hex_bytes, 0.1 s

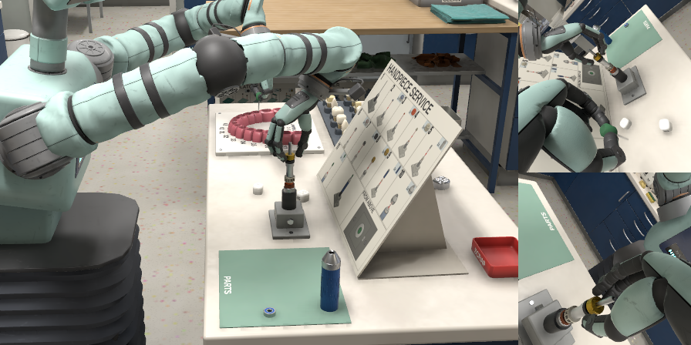R 57 494 1205, 0 100 0, -92 0 -39, 21, tips 13 22 104, 20 56 105, 5 56 105. L 2 458 1413, 0 100 0, -40 0 92, 3, tips 15 -27 90, 16 -48 92, 5 -38 54. Base. Camera 642, 0 40 91, 100 0 0

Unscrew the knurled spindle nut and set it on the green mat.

8068018037FF804AC0BAC800800800800800800800800800800800800800800800FFF800800800800800800800800800800800800
